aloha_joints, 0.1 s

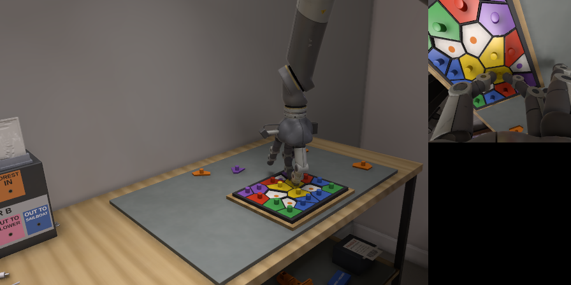R joints -17 48 -35 112 37 41 -18, 544 -102 52, 0 0 -100, 74 -68 0, 12, tips 0 -19 176, 30 113 167, 0 16 179, -30 111 168. Torso joints 873. Base. Camera 136 787 487, 58 -75 -32, -80 -60 -4
[-0.299, 0.835, -0.614, 1.959, 0.644, 0.720, -0.315, 0.08, 0.000, -0.019, 0.176, 0.030, 0.113, 0.167, 0.000, 0.016, 0.179, -0.030, 0.111, 0.168, 0.873, 0.000, 0.000, 0.000]

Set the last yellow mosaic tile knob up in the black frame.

[-0.303, 0.827, -0.620, 1.962, 0.635, 0.726, -0.312, 0.14, 0.000, -0.024, 0.176, 0.030, 0.115, 0.165, 0.000, 0.021, 0.179, -0.030, 0.114, 0.165, 0.873, 0.000, 0.000, 0.000]
